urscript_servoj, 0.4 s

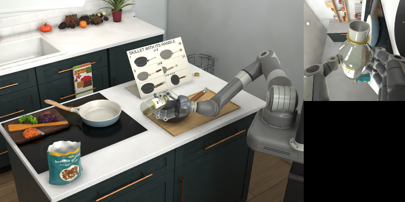R joints 74 85 57 129 -37 -57 152, 669 3 1056, 94 34 5, 2 9 -100, 64, tips 0 -44 176, 30 39 178, 0 43 178, -30 43 178. Torso joints 844. Base. Camera -103 1642 2099, 38 -78 -49, -90 -44 0
servoj([1.2849, 1.4848, 0.9915, 2.2556, -0.6395, -0.9924, 2.6539])
rq_move(148)
set_thumb([0.000, -0.044, 0.176])
set_index([0.030, 0.039, 0.178])
set_middle([0.000, 0.043, 0.178])
set_ring([-0.030, 0.043, 0.178])
set_torso([0.844])
set_base([0.000, 0.000, 0.0000])

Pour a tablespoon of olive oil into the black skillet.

servoj([1.3063, 1.5381, 0.9963, 2.2446, -0.6860, -0.9839, 2.6735])
rq_move(173)
set_thumb([0.000, -0.021, 0.171])
set_index([0.030, 0.029, 0.176])
set_middle([0.000, 0.028, 0.175])
set_ring([-0.030, 0.029, 0.176])
set_base([0.000, 0.000, -0.0001])
